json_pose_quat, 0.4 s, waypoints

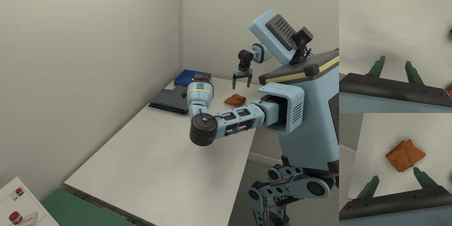R 494 -155 108, -1 0 -100, 45 89 -1, 95. L 382 359 147, 0 0 -100, 57 -82 0, 56. Base. Camera -305 1108 839, 65 -52 -55, -64 -77 -2
{"right": {"position": [0.494, -0.155, 0.108], "rotation": [0.005, -0.233, -0.972, 0.002], "gripper": 0.095}, "left": {"position": [0.382, 0.359, 0.147], "rotation": [0.001, -0.954, -0.301, -0.003], "gripper": 0.056}, "base": [0.000, 0.000, 0.000]}

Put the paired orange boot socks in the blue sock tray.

{"right": {"position": [0.491, -0.139, 0.096], "rotation": [0.007, -0.458, -0.889, 0.005], "gripper": 0.099}, "left": {"position": [0.382, 0.359, 0.146]}}
